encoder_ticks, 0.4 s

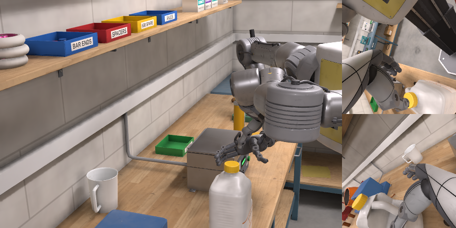R joints -29 91 -66 127 -95 -71 -129, 230 -345 224, 67 69 -27, 68 -72 -14, 104, tips 7 -31 120, 25 134 120, 6 134 120, -11 135 116. L joints 93 22 -75 128 104 -51 -56, 295 -180 351, 16 -34 -93, 98 20 10, 67, tips 12 -9 133, 25 -92 135, 7 -93 135, -11 -43 71. Torso joints 916. Camera 1002 866 853, -38 -87 -31, -91 41 -3
1719,3085,1294,3487,970,1245,584,104,7,-31,120,25,134,120,6,134,120,-11,135,116,3106,2294,1197,3506,3226,1472,1405,67,12,-9,133,25,-92,135,7,-93,135,-11,-43,71,916

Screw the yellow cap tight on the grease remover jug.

done
